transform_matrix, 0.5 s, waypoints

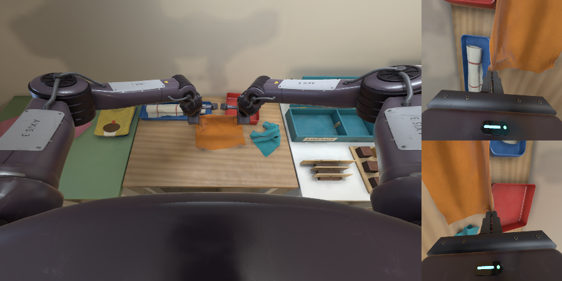R 595 -139 110, 41 0 -91, 91 0 41, 2. L 595 72 111, 41 0 -91, -91 0 -41, 2. Base. Head 0 62. Camera 122 -1 756, 47 0 -89, 0 -100 0
right matrix: -0.004 0.912 0.410 0.595 1.000 0.002 0.005 -0.139 0.003 0.410 -0.912 0.110; gripper: 0.002
left matrix: 0.003 -0.913 0.409 0.595 -1.000 -0.002 0.005 0.072 -0.004 -0.409 -0.913 0.111; gripper: 0.002
base: 0.000 0.000 0.000
head: 0.000 1.082

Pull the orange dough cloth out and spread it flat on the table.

right matrix: -0.066 0.853 0.517 0.558 0.998 0.057 0.033 -0.152 -0.001 0.518 -0.855 0.060
left matrix: 0.067 -0.849 0.524 0.530 -0.998 -0.057 0.035 0.056 0.001 -0.526 -0.851 0.061; gripper: 0.005
head: -0.001 1.081
